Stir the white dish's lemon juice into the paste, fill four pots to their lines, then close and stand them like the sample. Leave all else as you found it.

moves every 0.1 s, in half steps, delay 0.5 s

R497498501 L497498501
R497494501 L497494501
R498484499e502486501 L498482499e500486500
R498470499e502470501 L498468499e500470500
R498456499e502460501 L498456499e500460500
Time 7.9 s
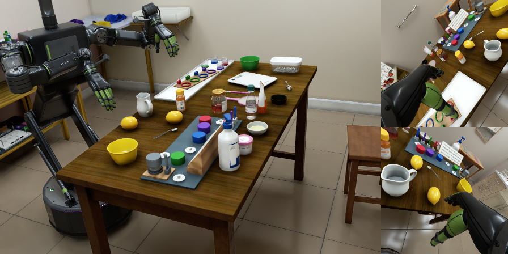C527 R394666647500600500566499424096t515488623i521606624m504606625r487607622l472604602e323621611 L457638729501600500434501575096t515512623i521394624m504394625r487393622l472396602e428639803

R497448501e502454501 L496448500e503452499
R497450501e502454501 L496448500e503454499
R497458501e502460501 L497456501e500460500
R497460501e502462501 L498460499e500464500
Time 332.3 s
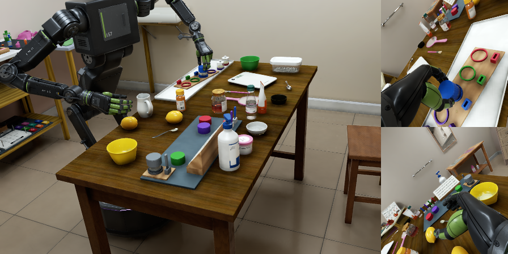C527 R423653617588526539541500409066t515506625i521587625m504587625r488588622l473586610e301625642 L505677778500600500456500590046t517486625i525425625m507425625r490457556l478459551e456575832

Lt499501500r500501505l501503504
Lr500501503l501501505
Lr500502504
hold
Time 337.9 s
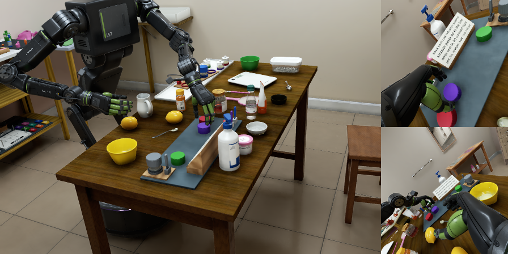C527 R423653617588526539541500409066t515506625i521587625m504587625r488588622l473586610e301626642 L499676609500600500442500581066t515494625i524413625m506413625r490460566l479461560e480621706

Le478524499
Le471528497
Le471524495
Le469522494
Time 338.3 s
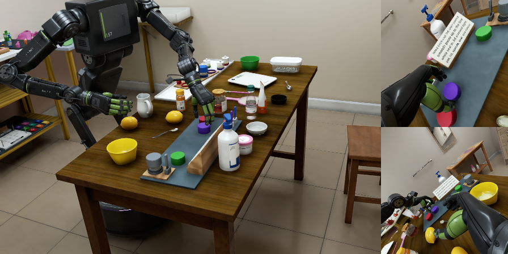C527 R423653617588526539541500409066t515506625i521587625m504587625r488588622l473586610e301626642 L499676610500600500442500581066t515494625i524413625m506413625r490460566l479461560e480621706

L499498502e469520494
Le475514495
hold
hold
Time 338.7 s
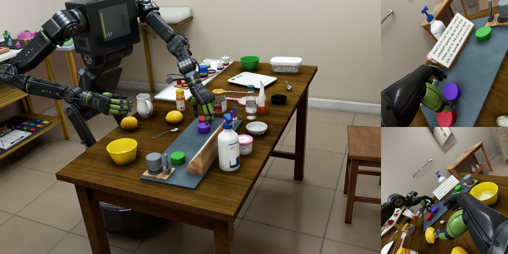C527 R423653617588526539541500409066t515506625i521587625m504587625r488588622l473586610e301626642 L499676610500600500442500581066t515494625i524413625m506413625r490460566l479461560e476625706

hold
hold
hold
hold
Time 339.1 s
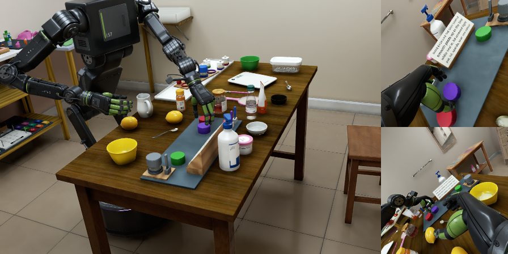C527 R423653617588526539541500409066t515506625i521587625m504587625r488588622l473586610e301626642 L499676610500600500442500581066t515494625i524413625m506413625r490460566l479461560e471630705

L503506502t500498500i500502500m500501500
L506516501t501491500i500505500m500505500r500500499l500500499
L506524501t500497500i500502500m500502500r499500500l501500500e507492500
L503528502t500501500i500499500m500499500r500500501l501500500e512490500
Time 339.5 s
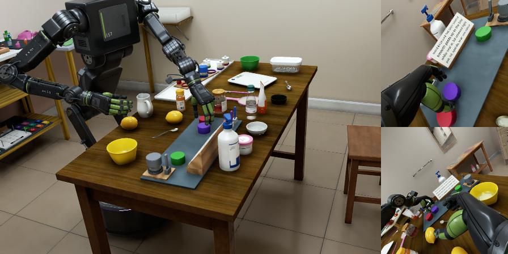C527 R423653617588526539541500409066t515506625i521587625m504587625r488588622l473586610e301626642 L499676610500600500442500581066t515494625i524413625m506413625r490460566l479461560e470630705

L504524505m500498500r500500501l500500501e507492500
L501518503e501496498
Le501496498
hold
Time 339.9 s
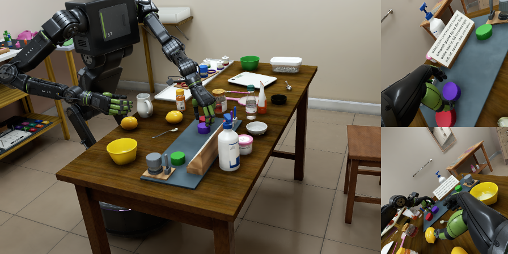C527 R423653617588526539541500409066t515506625i521587625m504587625r488588622l473586610e301626642 L500679610500600501442499581058t515489625i524416625m506416625r490460565l479461559e470630705

hold
hold
Lt500496500i500505500m500505500
hold
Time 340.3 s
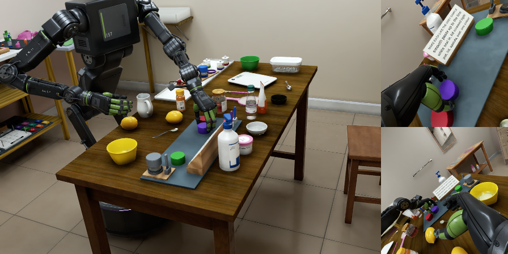C527 R423653617588526539541500409066t515506625i521587625m504587625r488588622l473586610e301626642 L501684610500600501442500581063t515492625i524414625m506414625r490460566l479461560e472628705

Li500505500m500505500
Lt500497500i500505500m500505500
Lt500497500i500505500m500505500
Lt500497500i500505500m500505500
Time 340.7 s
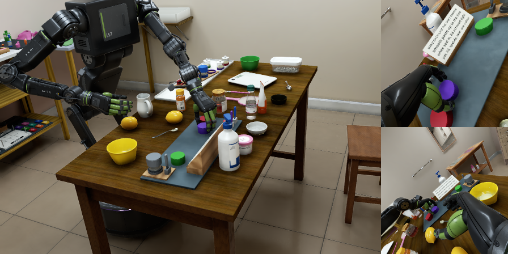C527 R423653617588526539541500409066t515506625i521587625m504587625r488588622l473586610e301626642 L501684610500600500442500581063t515492625i524414625m506414625r490460566l479461560e472628705

Lt500501500i500502500m500505500
Lt500494499i500502499m500503499l500500499
Lt501480497i499508499m500507498r500500497l500500498
Lt502467493i499514498m499512496l501500497
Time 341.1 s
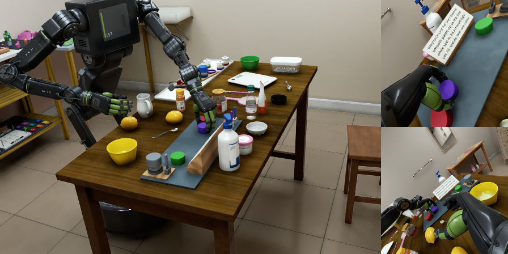C527 R423653617588526539541500409066t515506625i521587625m504587625r488588622l473586610e301626642 L501684610500600500442500581052t515488625i524421625m506420625r490460566l479461560e472628705

Lt503465491i498517497m499516495r500500497
Lt503465490i498519495m499518494r500500497l501499497
Li498520495m500519494r500500497
Lr500500497l500500498
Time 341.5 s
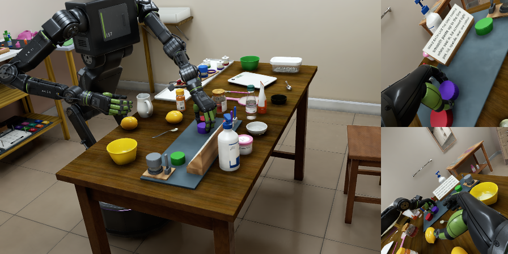C527 R423653617588526539541500409066t515506625i521587625m504587625r488588622l473586610e301626642 L501684610500600501442500581048t515487625i524424625m506425625r490460566l478461560e472628705

Li498519496r500500497l500500498
hold
L501486503m500518494r500499497l500499498
L500470504e515492506
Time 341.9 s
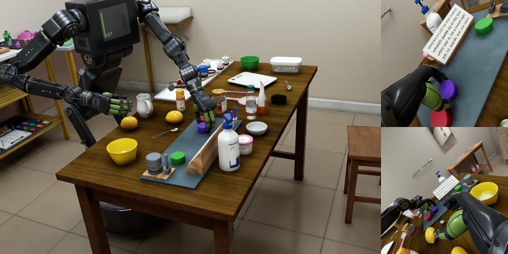C527 R423653617588526539541500409066t515506625i521587625m504587625r488588622l473586610e301626642 L501684610500600500442500581045t515484624i524424625m505424625r490460562l479461557e472628705

L505448507500498500500e532480512
L508428514500496500500r499499499l500499498e544474516
L515412525500492500500e546476524
L519406539500490500500e543482530
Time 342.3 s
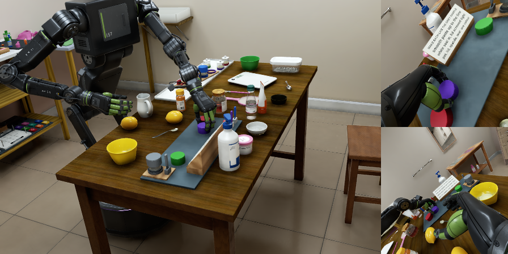C527 R423653617588526539541500409066t515506625i521587625m504587625r488588622l473586610e301626642 L501684610500600501442499581045t515485624i524425625m506425625r490460559l479460553e472628705

L528418560499486502500r500498499e542494543
L536436578499482502500e541502556
L542460598502478501500e541510572
L546476612502476501500e540514583
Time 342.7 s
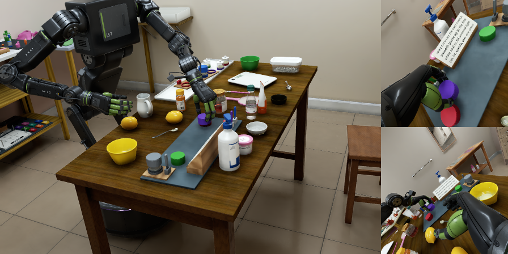C527 R423653617588526539541500409066t515506625i521587625m504587625r488588622l473586610e301626642 L502672611500600500440500580045t515485624i524425625m506425625r490459557l478459551e478625707

L546490619502476501500
L548490620500476500500
L547490622502476501500
L547492622502476501500
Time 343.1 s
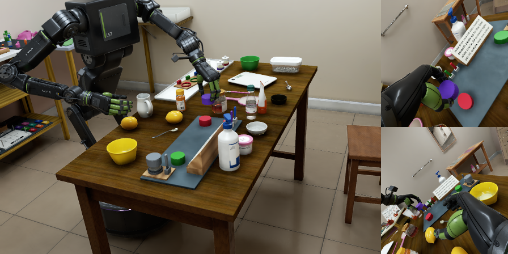C527 R423653617588526539541500409066t515506625i521587625m504587625r488588622l473586610e301625642 L508656625500600499431501573045t515485624i524425625m506425625r490457556l478458551e488623717

L548492620502474501500
L550490621500474500500e511490597
L548490620500476500500
L547490622502476501500
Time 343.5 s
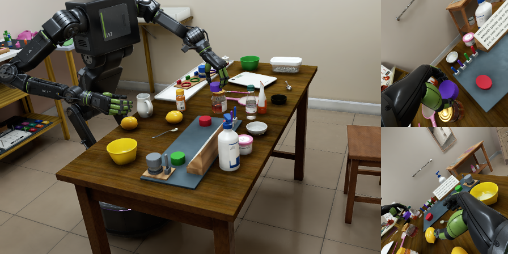C527 R423653617588526539541500409066t515506625i521587625m504587625r488588622l473586610e301625642 L518653650500600499419501559045t515485624i524425625m506425625r490457556l478458551e495627736

L545490621502474501500
L544490620500472500500
L534490621500470500500
L526490623502468501500e485458593
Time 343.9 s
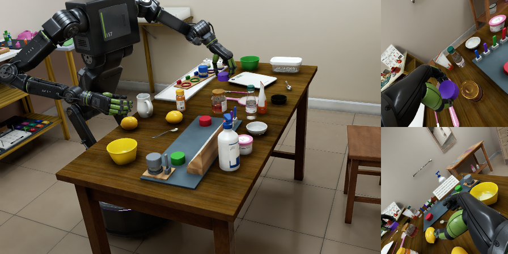C527 R423653617588526539541500409066t515506625i521587625m504587625r488588622l473586610e301625642 L528652676500600499410500543045t515485624i524425625m506425625r490457556l478458551e498627757

L516490625503464499500e481448593
L509488628503460499500
L504488629500456500500
L503490627500456500500
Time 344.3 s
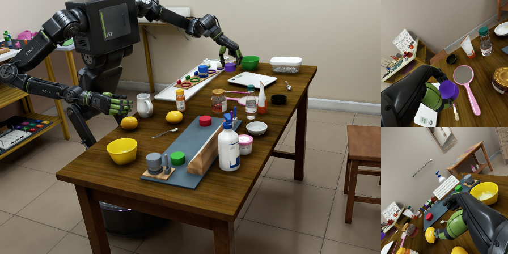C527 R423653617588526539541500409066t515506625i521587625m504587625r488588622l473586610e301625642 L538650702500600499403500524045t515485624i524425625m506425625r490457556l478458551e497623778

L502494621502458501500
L499496610502460501500e483328541
L493502612503458499500e482326519
L488510620501450498500e475362504
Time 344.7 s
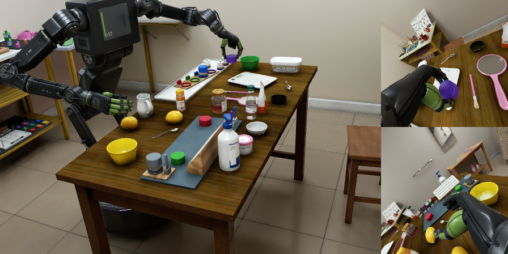C527 R423653617588526539541500409066t515506625i521587625m504587625r488588622l473586610e301625642 L541648729500600500400500497045t515485624i524425625m506425625r490457556l478458551e493612798

L483518624500444500500
L477532623502444501500
L475532622503442499500
L475534619500442500500
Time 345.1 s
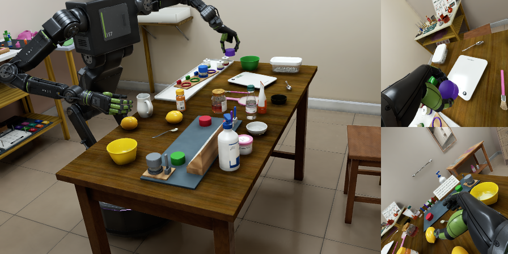C527 R423653617588526539541500409066t515506625i521587625m504587625r488588622l473586610e301625642 L541648751500600500404500470045t515485624i524425625m506425625r490457556l478458551e487584813

L479534613500446500500
L479538604503450499500
L481540584503460499500
L487542559502470501500
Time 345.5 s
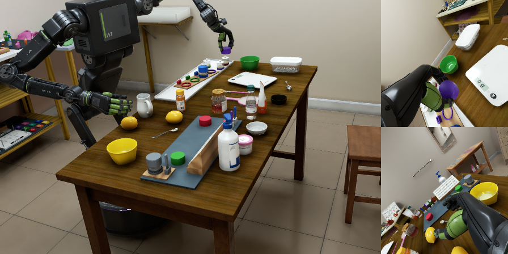C527 R423653617588526539541500409066t515506625i521587625m504587625r488588622l473586610e301626642 L537653780500600500426500433045t515485624i524425625m506425625r490457556l478458551e482561813

L493536533502484501500
L496530511502494501500t504465490
L497516501
L499506497
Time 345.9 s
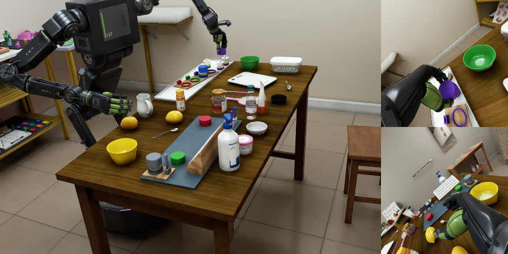C527 R423653617588526539541500409066t515506625i521587625m504587625r488588622l473586610e301626642 L532662804500600500458500409045t515485624i524425625m506425625r490457556l478458551e480558814

L501500498
hold
hold
hold
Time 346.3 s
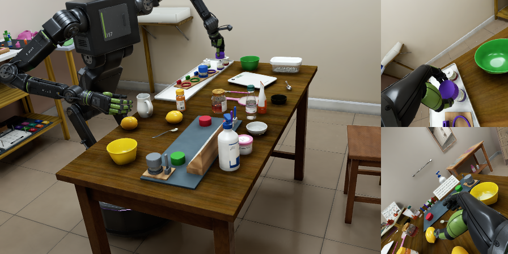C527 R423653617588526539541500409066t515506625i521587625m504587625r488588622l473586610e301626642 L531669811500600500468500405045t515485624i524425625m506425625r490457556l478458551e482563815

hold
L499498497
L499498495
hold
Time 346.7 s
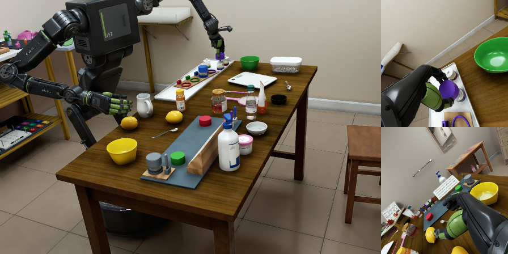C527 R423653617588526539541500409066t515506625i521587625m504587625r488588622l473586610e301626642 L531670811500600500468500405045t516485624i524425625m506425625r490457556l478458551e482564815

hold
L499498497
hold
L499496497
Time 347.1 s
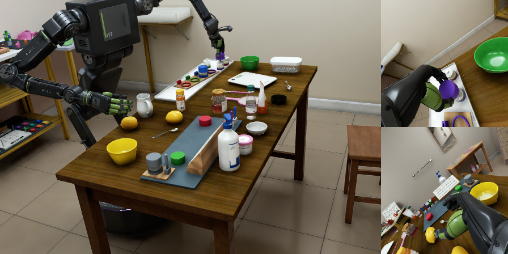C527 R423653617588526539541500409066t515506625i521587625m504587625r488588622l473586610e301626642 L531670811500600500468500405045t516485624i524425625m506425625r490457556l478458551e482564815

L499482497
L499466497
L501450498
L499442497
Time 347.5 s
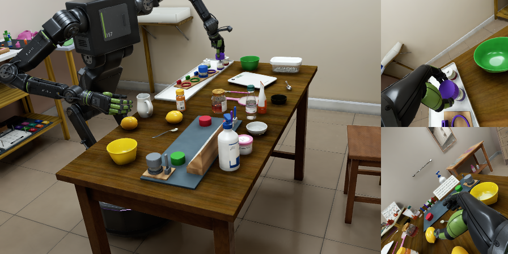C527 R423653617588526539541500409066t515506625i521587625m504587625r488588622l473586610e301626642 L531670810500600500468500405045t516485624i524425625m506425625r490457556l478458551e482564815

L499446497
L498456499
L500474500
L501490498
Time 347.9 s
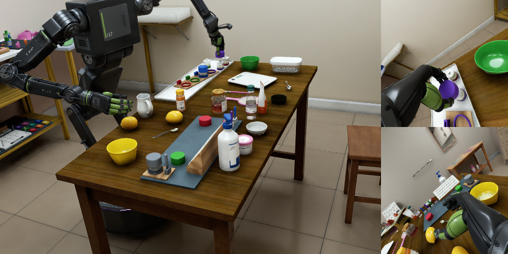C527 R423653617588526539541500409066t515506625i521587625m504587625r488588622l473586610e301626642 L531667810500600500467500405045t516485624i524425625m506425625r490457556l478458551e481562814

hold
hold
hold
L500500496
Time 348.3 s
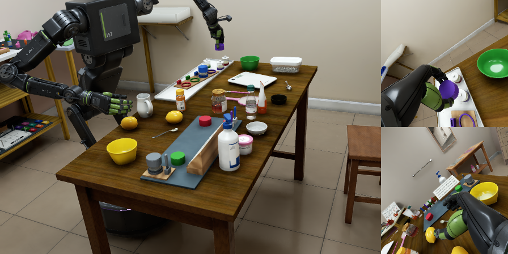C527 R423653617588526539541500409066t515506625i521587625m504587625r488588622l473586610e301626642 L531655810500600500468500405045t516485624i524425625m506425625r490457556l478458551e478553814

L504504486500504500500t502465490i497520495m500517495
L507508472500510500500
L511514458500518500500
L516518445500524500500
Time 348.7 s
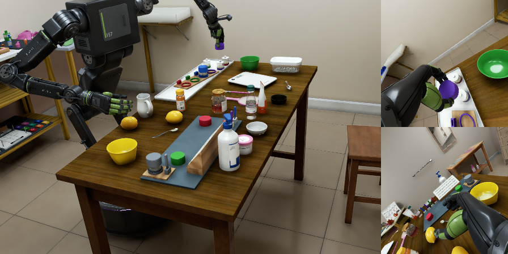C527 R423653617588526539541500409066t515506625i521587625m504587625r488588622l473586610e301626642 L531655810500600500467500405045t516485624i524425625m506425625r490457556l478458551e477552814

L518520429500528500500
L519520419500530500500
L520518410500532500500
L521514408498532499500
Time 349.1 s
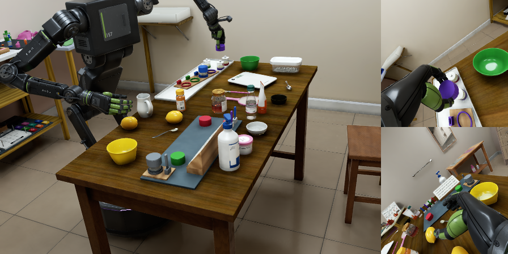C527 R423653617588526539541500409066t515506625i521587625m504587625r488588622l473586610e301626642 L532656807500600500464500407045t516485624i524425625m507425625r490457556l478458551e478554814

L517508411498530499500e518564497
L514502420500526500500e518558492
L510496432500520500500
L510492443500514500500
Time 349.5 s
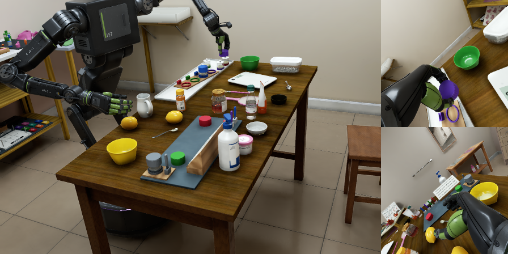C527 R423653617588526539541500409066t515506625i521587625m504587625r488588622l473586610e301626642 L536661791500600500444500417045t516485624i524425625m507425625r490457556l478458551e482563814

Re500504500 L506492453498510499500e498570499
L505488464499506497500e494572499
L503488474500504500500e485588498
L510480478e480602491
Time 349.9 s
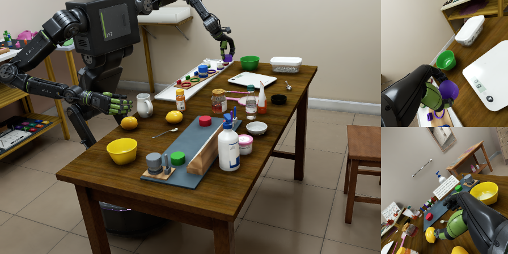C527 R423653617588526539541500409066t515506625i521587625m504587625r488588622l473586610e301626642 L539663775500600500429500429045t516485624i524425625m507425625r490457556l478458551e487577813

L511482488500498500500e476608482
L521474496501494498500e480606467
L530464515501490498500e481600457
L531464543500484500500e478588457
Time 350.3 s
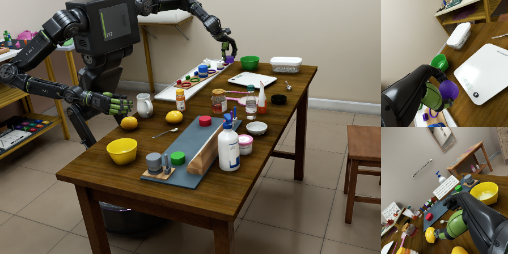C527 R423653617588526539541500409066t515506625i521587625m504587625r488588622l473586610e301626642 L541661764500600500424501435045t516485624i524425625m507425625r490457556l478458551e486592813

L518476568500478500500e473572466
L503490583500474500500e466560475
L488500588501472498500e460552481
L479508587503474499500e457546487
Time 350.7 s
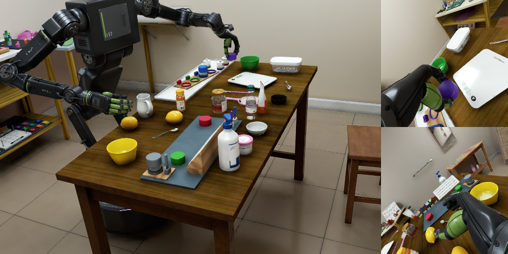C527 R423653617588526539541500409066t515506625i521587625m504587625r488588622l473586610e301625642 L545656763501600500425501433045t516485624i524425625m507425625r490457556l478458551e482614809

L470514584503474499500e456544488
L464516578503476499500e456540488
L463516571501478498500e456534488
L463516564501480498500e459528490
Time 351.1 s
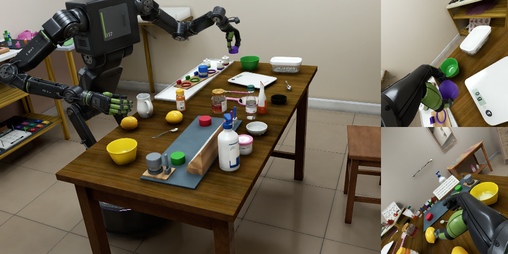C527 R423653617588526539541500409066t515506625i521587625m504587625r488588622l473586610e301625642 L548651778500600499438499422045t516485624i524425625m507425625r490457556l478458551e476631802

L462516554502482501500e464524491
L465516544502486501500e468522491
L472512532502490501500e474516492
L480508523502492501500e482510494
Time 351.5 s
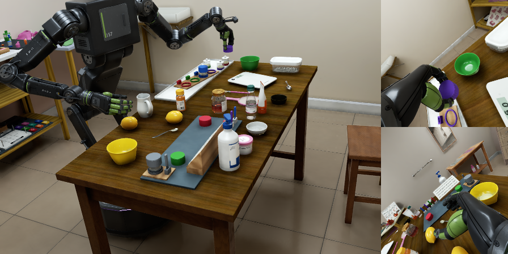C527 R423653617588526539541500409066t515506625i521587625m504587625r488588622l473586610e301626642 L542655794500600499452499412045t516485624i524425625m507425625r490457556l478458551e467641799

L489502512
L495500504501498498500
L500500500
hold
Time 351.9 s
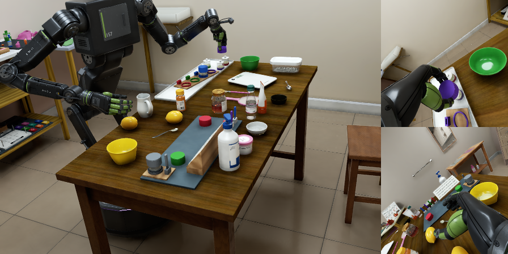C527 R423653617588526539541500409066t515506625i521587625m504587625r488588622l473586610e301625642 L534658806500600499464499407045t516485624i524425625m507425625r490457556l478458551e458646796

hold
L501480498
L501466498
hold
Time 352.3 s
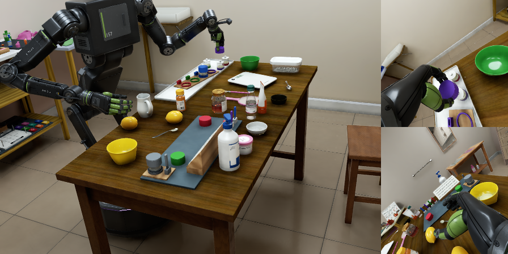C527 R423653617588526539541500409066t515506625i521587625m504587625r488588622l473586610e301625642 L531660810500600500468500405045t516485624i524425625m507425625r490457556l478458551e456648796

L501498498
L500534500
L498562499
L498566499
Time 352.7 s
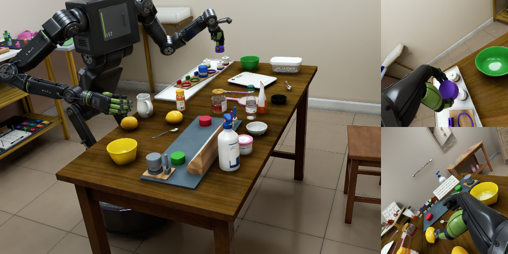C527 R423653617588526539541500409066t515506625i521587625m504587625r488588622l473586610e301625642 L531659810500600500468500405045t516485624i524425625m507425625r490457556l478458551e456647796

L498550499
L500528500
L501512498
hold
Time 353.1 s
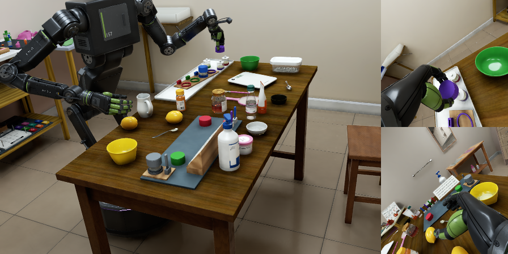C527 R423653617588526539541500409066t515506625i521587625m504587625r488588622l473586610e301625642 L531661810500600500468500405045t516485624i524425625m507425625r490457556l478458551e456647796

hold
hold
hold
hold
